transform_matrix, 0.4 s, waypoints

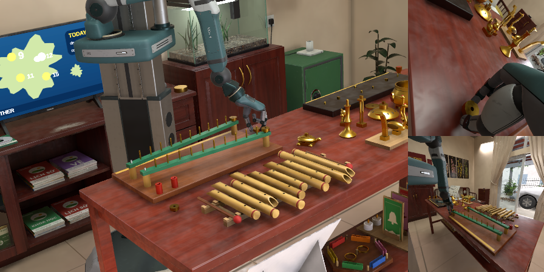R -29 517 801, 0 0 -100, -14 99 0, 11, tips 16 29 124, 15 67 125, 6 44 66. Base. Camera 1891 1069 1551, -87 -34 -36, -33 94 -10
matrix: -0.990 -0.143 0.001 -0.029 -0.143 0.990 -0.002 0.517 -0.001 -0.002 -1.000 0.801; gripper: 0.011; thumb: 0.016 0.029 0.124; index: 0.015 0.067 0.125; middle: 0.006 0.044 0.066
base: 0.000 0.000 0.000

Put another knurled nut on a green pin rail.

matrix: -0.991 -0.135 0.001 -0.024 -0.135 0.991 -0.001 0.518 -0.001 -0.001 -1.000 0.869; gripper: 0.000; thumb: 0.015 0.038 0.122; index: 0.016 0.056 0.122; middle: 0.006 0.045 0.063
